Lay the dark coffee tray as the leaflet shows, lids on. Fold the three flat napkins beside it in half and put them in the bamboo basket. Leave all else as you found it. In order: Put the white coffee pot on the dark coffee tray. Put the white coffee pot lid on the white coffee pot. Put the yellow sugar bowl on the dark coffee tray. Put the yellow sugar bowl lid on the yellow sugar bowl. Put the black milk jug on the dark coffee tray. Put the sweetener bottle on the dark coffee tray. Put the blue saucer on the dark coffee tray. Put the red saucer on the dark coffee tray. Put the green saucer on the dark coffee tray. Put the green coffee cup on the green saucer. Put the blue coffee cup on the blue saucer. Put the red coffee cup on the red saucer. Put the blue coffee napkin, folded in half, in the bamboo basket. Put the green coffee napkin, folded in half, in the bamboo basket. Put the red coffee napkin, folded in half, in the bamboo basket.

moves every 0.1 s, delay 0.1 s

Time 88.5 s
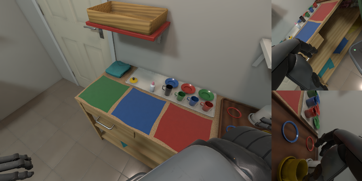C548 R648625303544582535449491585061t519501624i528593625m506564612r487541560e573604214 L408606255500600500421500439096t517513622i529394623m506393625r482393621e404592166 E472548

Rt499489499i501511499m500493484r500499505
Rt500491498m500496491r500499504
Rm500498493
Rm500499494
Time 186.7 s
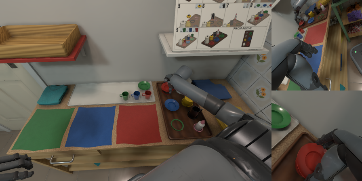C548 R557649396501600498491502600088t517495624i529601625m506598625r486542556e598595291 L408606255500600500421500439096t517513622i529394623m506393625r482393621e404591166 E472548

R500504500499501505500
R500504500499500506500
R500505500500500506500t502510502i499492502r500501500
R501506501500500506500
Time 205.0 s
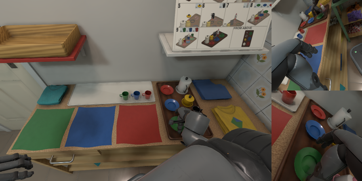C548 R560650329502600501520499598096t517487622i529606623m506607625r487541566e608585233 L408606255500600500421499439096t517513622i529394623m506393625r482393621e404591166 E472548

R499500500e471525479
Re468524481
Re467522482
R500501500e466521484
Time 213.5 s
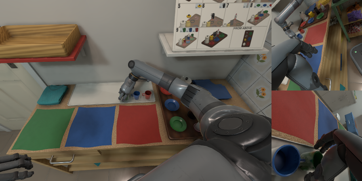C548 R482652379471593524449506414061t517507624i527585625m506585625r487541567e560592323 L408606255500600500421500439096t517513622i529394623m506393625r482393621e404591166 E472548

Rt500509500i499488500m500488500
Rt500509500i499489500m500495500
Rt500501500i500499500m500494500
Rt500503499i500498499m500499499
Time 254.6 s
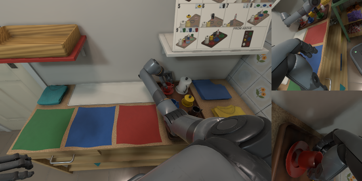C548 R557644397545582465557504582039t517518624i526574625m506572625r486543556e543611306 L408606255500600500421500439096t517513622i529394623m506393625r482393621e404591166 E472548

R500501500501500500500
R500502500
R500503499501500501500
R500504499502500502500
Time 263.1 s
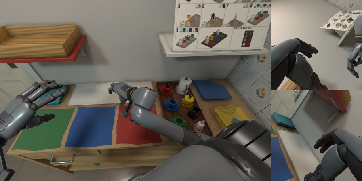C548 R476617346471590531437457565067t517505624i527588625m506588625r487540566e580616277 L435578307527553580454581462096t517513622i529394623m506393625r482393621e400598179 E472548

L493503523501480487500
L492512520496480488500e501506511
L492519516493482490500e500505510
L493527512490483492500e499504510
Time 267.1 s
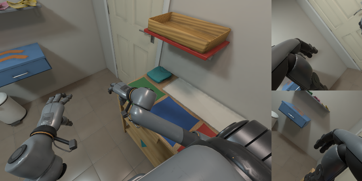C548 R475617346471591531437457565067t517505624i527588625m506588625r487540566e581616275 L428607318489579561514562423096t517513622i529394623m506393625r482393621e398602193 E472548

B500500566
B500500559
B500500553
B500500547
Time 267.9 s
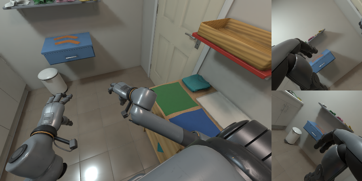C548 R475617346471590531437457565067t517505624i527588625m506588625r487540566e580616276 L429607318489579561514562423096t517513622i529394623m506393625r482393621e398602192 E472548

R502500501 L501499501 B500500509
B503500502
L501500500 B511500500
B523500500
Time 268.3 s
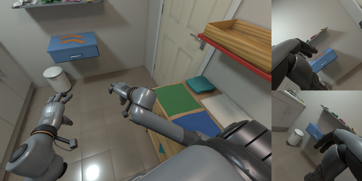C548 R476617346470590531437457565067t517505624i527588625m506588625r487540566e580616277 L429607318489579561514562423096t517513622i529394623m506393625r482393621e398602191 E472548

R498501502 B536500500
B546500500
R498502503 B554500501
B561500501
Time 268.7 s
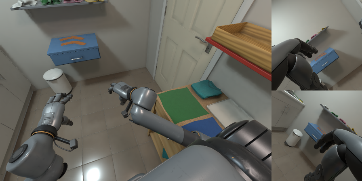C548 R476617346470590531437457565067t517505624i527588625m506588625r487540566e581616274 L429607318489579561514562423096t517513622i529394623m506393625r482393621e400602188 E472548

B565500501
B565500501
B563500501
B559500501
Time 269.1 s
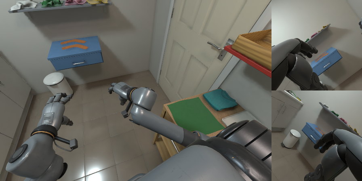C548 R476617346471591531437458565067t517505624i527588625m506588625r487540566e582616273 L429607318489579561514562422096t517513622i529394623m506393625r482393621e400602187 E472548

R501499498500500500500 B553500501
B543500501
B533500501
R501498498 B522500501
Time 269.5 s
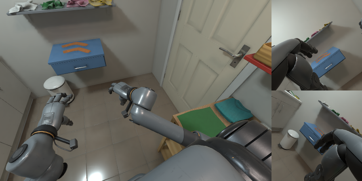C549 R476618345471591530437458565067t517505624i527588625m506588625r487540566e581616276 L429608318490579560514561422096t517513622i529394623m506393625r482393621e399602190 E472548

hold
B502500497
B499500492
B500500484
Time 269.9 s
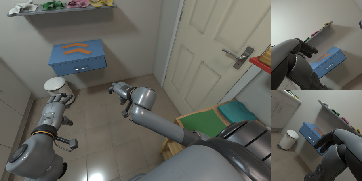C548 R476617346471591530437458565067t517505624i527588625m506588625r487540566e580616277 L429607318489579561514562423096t517513622i529394623m506393625r482393621e398602191 E472548

B500500478
R500501502 L500501502 B500500472
B500500467
B500500461
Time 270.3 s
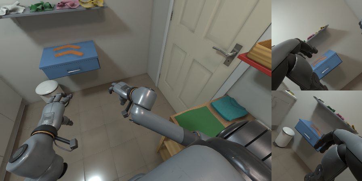C548 R476617346471591530437458565067t517505624i527588625m506588625r487540566e580616277 L429607318489579561514562423096t517513622i529394623m506393625r482393621e399602189 E472548

L501499500 B500500456
R501500500 B500500451
B500500446
B500500441
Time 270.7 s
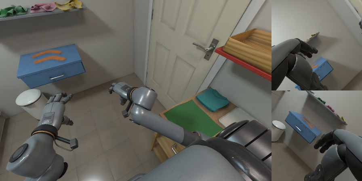C548 R476617346471591530437458565067t517505624i527588625m506588625r487540566e579616278 L429607318489579561514562423096t517513622i529394623m506393625r482393621e399602189 E472548

B500500437
B500500433
B500500429
R501500500 B500500425
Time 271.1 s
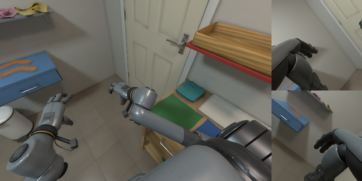C548 R476617346471591530437458565067t517505624i527588625m506588625r487540566e579616279 L429607318489579561514562423096t517513622i529394623m506393625r482393621e399602188 E472548

L501500500 B500500422
L501500500 B500500419
B500500417
B500500416
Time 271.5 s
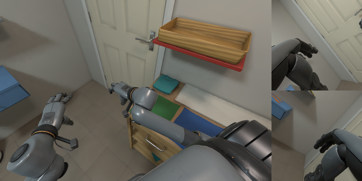C548 R476617346471591530437458565067t517505624i527588625m506588625r487540566e579616279 L429607318489579561514562423096t517513622i529394623m506393625r482393621e399603188 E472548

R500500500 L500500500500501500500 B500500414
B500500413
B500500413
B500500413
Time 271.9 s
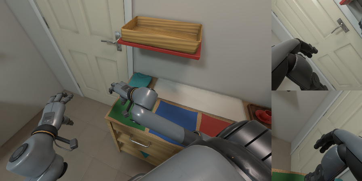C548 R476617346471591530437458565067t517505624i527588625m506588625r487540566e579616279 L429607318490579561513562422096t517513622i529394623m506393625r482393621e399602188 E472548

B500500413
B500500415
B500500415
B500500418
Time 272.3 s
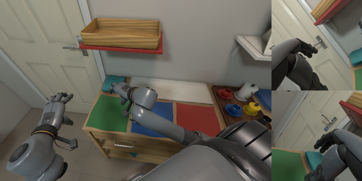C548 R476617346471591530437458565067t517505624i527588625m506588625r487540566e581616276 L429607318490579561513562422096t517513622i529394623m506393625r482393621e398602191 E472548

B500500420
B500500422
B500500426
B500500429
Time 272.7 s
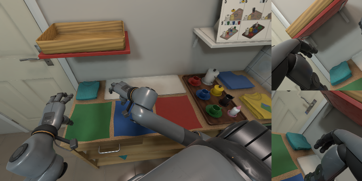C548 R476617346470591530437458565067t517505624i527588625m506588625r487540566e579616279 L429607318490579561513562422096t517513622i529394623m506393625r482393621e399602188 E472548

B500500433
B500500437
B500500442
B500500447
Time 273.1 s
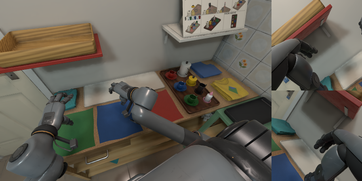C548 R476617346470591530437458565067t517505624i527588625m506588625r487540566e581616276 L429607318490579561513562422096t517513622i529394623m506393625r482393621e398602191 E472548

R499500500 B500500452
L499500499 B500500457
B500500463
B500500469
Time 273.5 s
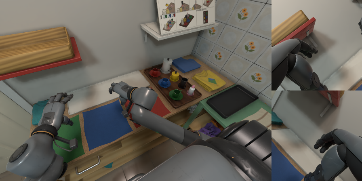C548 R476617346471591530437458565067t517505624i527588625m506588625r487540566e580616277 L429607318490579561513562422096t517513622i529394623m506393625r482393621e398602191 E472548

B500500475
L500500500500499500500 B500500480
R499500499 B500500486
L499500499 B500500493
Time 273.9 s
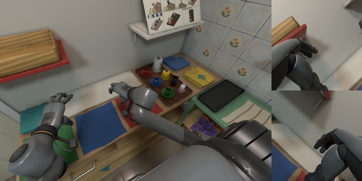C548 R476617346470591530437458565067t517505624i527588625m506588625r487540566e580616277 L429607318489579561514562423096t517513622i529394623m506393625r482393621e399602191 E472548

hold
R499499500
hold
R500500500
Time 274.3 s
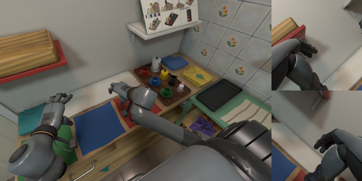C548 R476617346471591531437458565067t517505624i527588625m506588625r487540566e580616277 L429607318489579561514562423096t517513622i529394623m506393625r482393621e399602191 E472548

hold
hold
E502499
E517495
E545487
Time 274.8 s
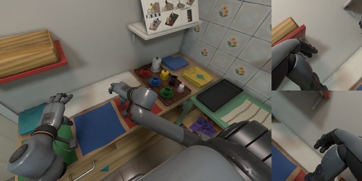C548 R478617346471591531438458566067t517505624i527588625m506588625r487540566e581616275 L430607319490579561513562422096t517513622i529394623m506393625r482393621e398602193 E473548

E577477
E600470
E606469
E592473
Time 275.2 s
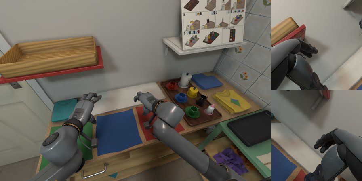C542 R521619345484591539466458584067t517505624i527588625m506588625r487540566e592618242 L467610337513579560484562423096t517513622i529394623m506393625r482393621e391605231 E494541

E560483
hold
hold
hold
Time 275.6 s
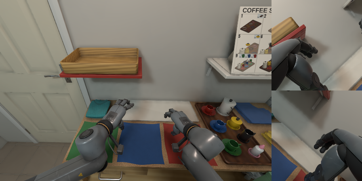C539 R544621338492591542484458589067t517505624i527588625m506588625r487540566e592619223 L489611341525579556469562428096t517513622i529394623m506393625r482393621e394606252 E506538

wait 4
Lr500501500
Lr502518501
Lr504547491
Lr505562462
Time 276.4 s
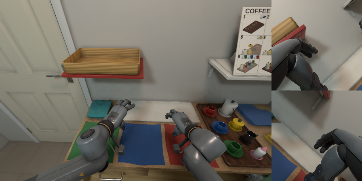C538 R544621338493591542484458589067t517505624i527588625m506588625r487540566e592619222 L490611341525579556468562428096t517513622i529394623m506393625r483404622e394606253 E506538

Lr503546446
hold
hold
Lr500500495
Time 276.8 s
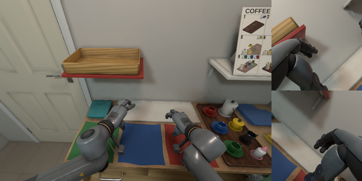C538 R544621338493591542484458589067t517505624i527588625m506588625r487540566e592619222 L490611341525579556468562428096t517513622i529394623m506393625r487460570e394606253 E506538

Rt500502500i500501500m500498500 Lt500498501i500502501m500502500
R499503500499500500500t500507500i500495500m500492500 L499504500498499501500t500493502i499507501m500508500r500500499
R497508501497500499500t500510500i499491500m500490500 L498509500496499502500t500489502i499511501m500512500
R494513501495500499500t500504500m500495500 L497516501493498502500t500490501i499512500m500512500
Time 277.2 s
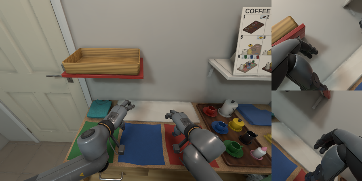C538 R544622338493591541484459590060t517509624i527586625m506584625r487540566e592620223 L490612341524580555468560426094t517509623i529399625m506398625r487460567e394606253 E506538

R492518502493500499500t500503500i500498500m500496500 L496522502490497503500t500488500i499511500m500512500
R491521502491500499500t500499500i500500499 L496526503488496504500t500490500i499512500m500512500
R490522502491500499500t500504500i500498499m500496499 L496526503488496505500t500490500i499512500m500512500
R491523502491500498500t500501500m500499500 L495527502487497505500t500488500i499510500m500510500e502498512
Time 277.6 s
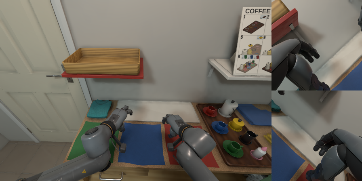C538 R541630339494595530484469594050t517513624i527580625m506578625r487540566e591621227 L488622342518588543470547417064t517495624i527414625m506413625r487460567e395606256 E506538

R491523502491500498500t500502500i500499500m500499500 L495527502487497504500t500492500i500502500m500503500r500500499e502498512
R490523502491500498500t500501500i500499500m500501500 L495527503488496504500t500501500i500501500m500501500r500499500e504500512
R490523502491500499500 L495528502487496505500t500499500i500501500m500502500r500500501
R492522502492500499500 L495528503487496505500t500494499i500504499m500504499r500500499
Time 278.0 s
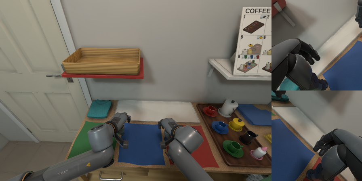C538 R537640339497598517483482597047t517515624i526578624m506577625r487540566e588622232 L485634342510596527472528408052t517488624i527420625m506419625r487459566e396606261 E506538

R494523502493500498500 L495529503488496504500t501479497i499510499m500510498r500500497
R496524503494501498500 L497531502489497504500t500498500i500501500m500501500r500501500
R498523504496501498500 L498531503491499504500i500498501m500498501r500500501
R500519503497500498500 L499528503493499503500
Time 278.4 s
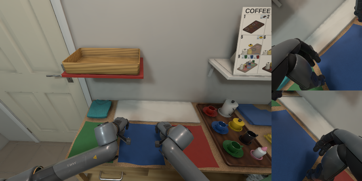C538 R535650340500600507484493598046t517515624i526578624m506578625r487540566e585623237 L483648343502600509475510404036t517478623i526426624m506425624r487460566e400607265 E506538

R500515503498500499500 L500524502495499502500i500498500
R500511502498500499500 L501517501497500502500
R500508501 L501511501
R500504500 L500506501
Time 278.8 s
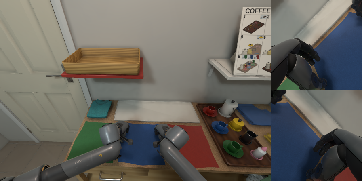C538 R535656341502600504484496599046t517515624i526578624m506578625r487540566e583623239 L483657343499600503475502403045t517484624i526422625m506422625r487460566e403609266 E506538

hold
hold
R500500500
hold
R500503500 L499503500499500500500
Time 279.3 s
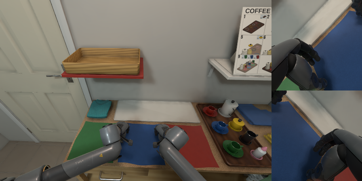C538 R535657341502600504484496599046t517515624i526578624m506578625r487540566e583623239 L483658343499600503475503403045t517484624i526422625m506422625r487460566e403610266 E506538

R500506500500501500500 L498506499
R500508500 L498508499
R500508500 L498508499
R500508500 L499508499
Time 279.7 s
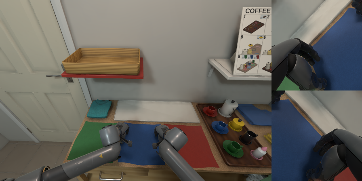C538 R535660342502600504485497599046t517515624i526578624m506578625r487540566e583624238 L482661343499600502475502403045t517484624i526422625m506422625r487460566e403610266 E506538

R500508500 L499508498
R500506500 L499506499
R500504500 L499504500
R500503500 L500504500
